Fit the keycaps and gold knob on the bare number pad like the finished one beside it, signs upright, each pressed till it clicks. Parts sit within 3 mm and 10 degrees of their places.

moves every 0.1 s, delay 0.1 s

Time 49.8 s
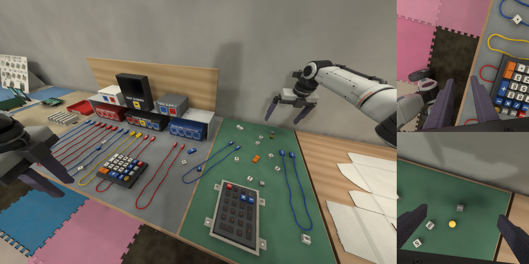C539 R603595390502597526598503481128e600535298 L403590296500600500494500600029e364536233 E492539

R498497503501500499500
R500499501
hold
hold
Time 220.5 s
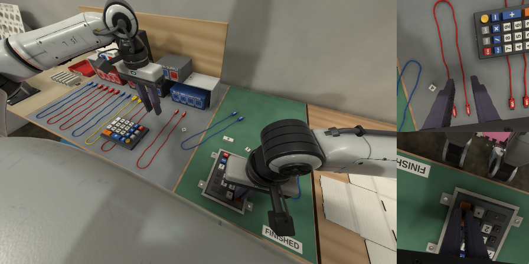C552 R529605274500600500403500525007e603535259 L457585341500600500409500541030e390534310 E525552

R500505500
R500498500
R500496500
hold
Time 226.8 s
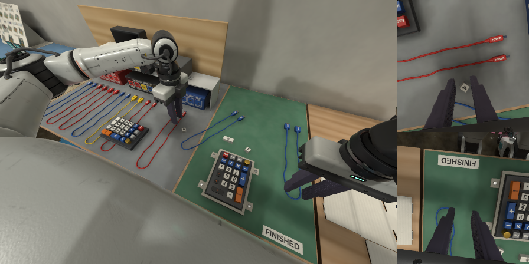C552 R560589272499600500411499545030e624529227 L476600344499600499548501588027e407540320 E525552

R565495497500512499500 L508514501501539500500
R561496497500510499500 L505510501501527500500
R555496498500509499500e502500470 L502506500500516500500
R544497498500507499500e500498480 L500503500500507500500
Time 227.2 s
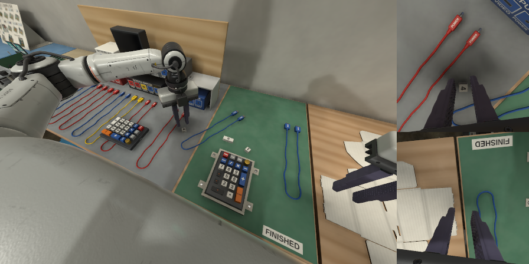C552 R592586270499600500422499563030e628530206 L481606345500600500593500537027e410542322 E525552

R534498498500506499500 L500501500500502500500
R523498499500504499500
R514499500500502499500
R506500500500501499500
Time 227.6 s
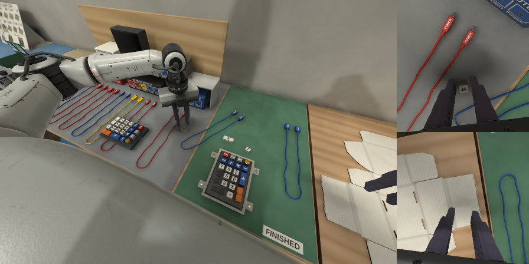C552 R607584270499600500428499570030e629530198 L481607345500600500595500530027e410542322 E525552

R502500500
hold
hold
L499510500
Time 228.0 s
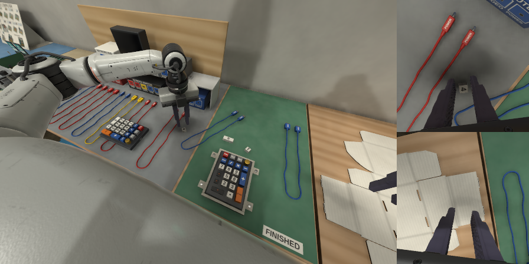C552 R609584270500600500429500570030e629530198 L481607345500600500595500531027e410542322 E525552

L499518500
L499516500
L500508500
L500503500
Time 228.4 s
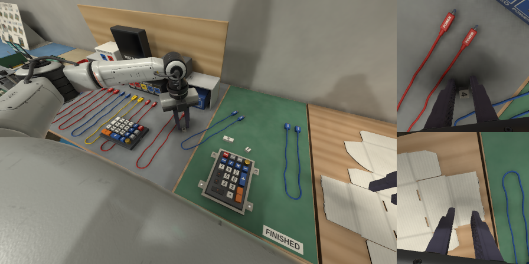C552 R609584270500600500429500570030e629530198 L481612345500600500595500531027e410544321 E525552

hold
L500500500500500500473
hold
hold
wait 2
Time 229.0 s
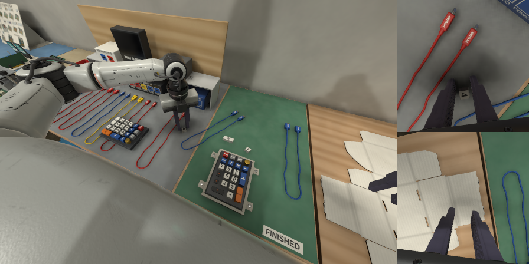C552 R609584270500600500429500570030e629530198 L481613345500600500595500531026e410544321 E525552

hold
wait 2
L500495500
L501489500
L503482495500498500500
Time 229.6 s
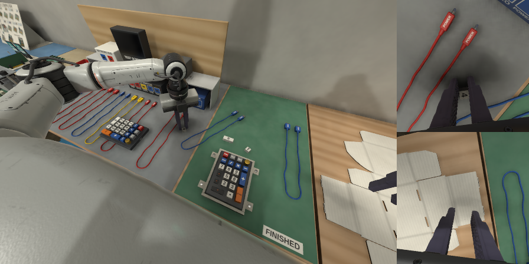C552 R609584270500600500429500570030e629530198 L481612345500600500595500531017e410544321 E525552

L507478487500495500500
L514477475500490500500
L521479463500485500500
L526484452499480500500
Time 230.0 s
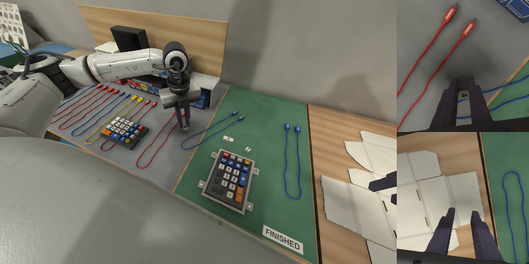C552 R609584270500600500429500570030e629530198 L484603339500600500592500538017e411541322 E525552

L530489445499475500500e528496510
L532493443499469500500
L531497443499466500500
L529501447499468499500
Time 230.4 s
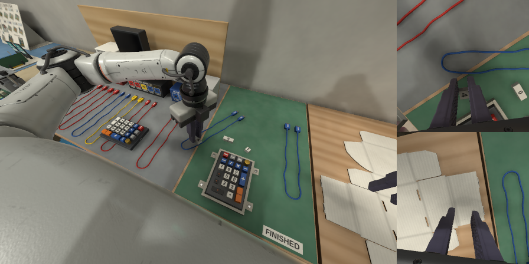C552 R609585270500600500429500570030e629530198 L497598316500600501572500569017e424540327 E525552

L526504453500471499500
L521507462499476499500
L516509471499482500500
L510509482499488500500
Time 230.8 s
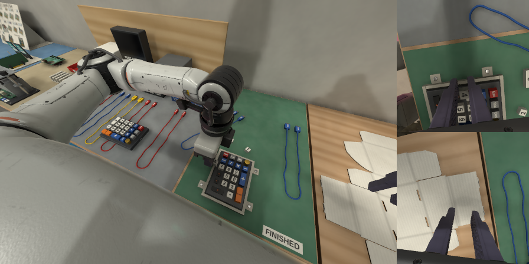C552 R609585270500600500429500570030e628530198 L508599296500600501537500593017e441542329 E525552

L505508491500492499500
L502505497500496499500
hold
hold
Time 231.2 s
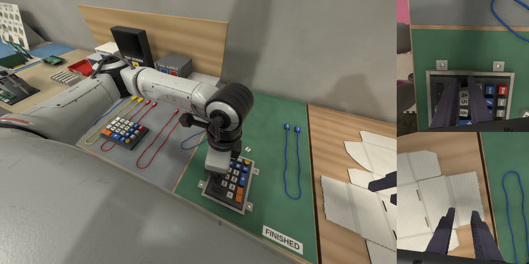C552 R609585270500600500429500570030e629530198 L511603291500600500525500597017e447544328 E525552

L500503500500499500500
L499506500500498500500
L499508501
L500507501
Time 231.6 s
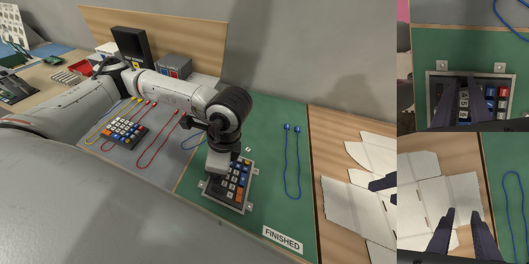C552 R609585270500600500429500570030e629530198 L511604291500600500523500597017e446545328 E525552

L500506500
L500504499500500500510
L500502500500500500505
hold
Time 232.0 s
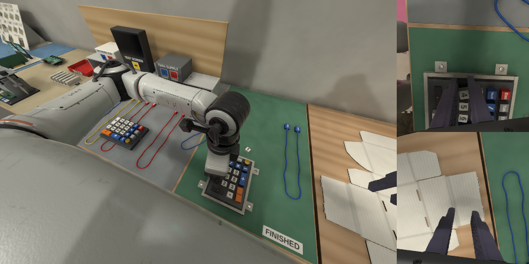C552 R609585270500600500429500570030e629530198 L511607291500600500523500597017e446547328 E525552

hold
hold
hold
hold
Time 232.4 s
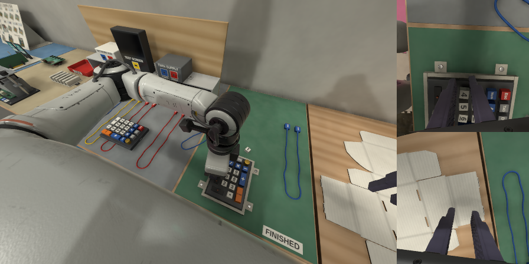C552 R609585270500600500429500570030e629530198 L511607291500600500523500597022e446547328 E525552

hold
L500492500
L502486499
L509491497
L515500497
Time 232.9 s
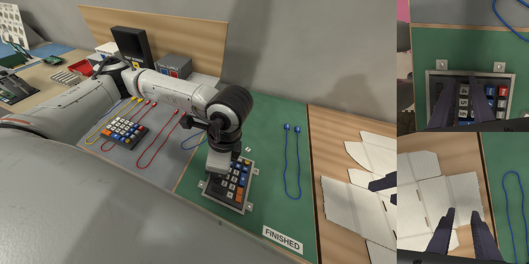C552 R609585270500600500429500570030e629530198 L512603290500600500523500597022e447545328 E525552

L511503498
hold
L500500500
L500500500500500500486
hold
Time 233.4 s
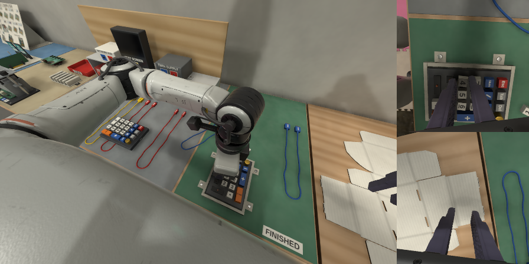C552 R609585270500600500429500570030e629530198 L515604290500600500523500597022e451545328 E525552

hold
hold
hold
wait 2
L500503500
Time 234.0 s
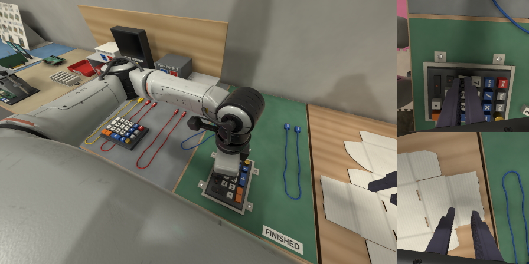C552 R609585270500600500429500570030e629530198 L515604290500600500523500597007e451545328 E525552

L500505500500499500500
L500504500500496500500
L500503500500493500500
L500504500500494500500
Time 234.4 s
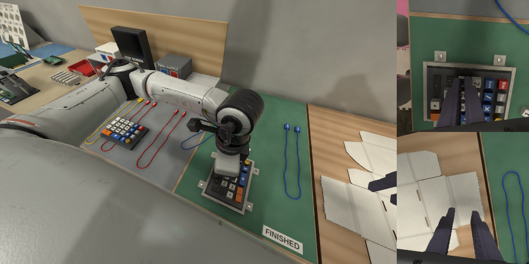C552 R609585270500600500429500570030e629530198 L516605290500600500520500598007e451546328 E525552

hold
L500507500
L500509500
L499512500
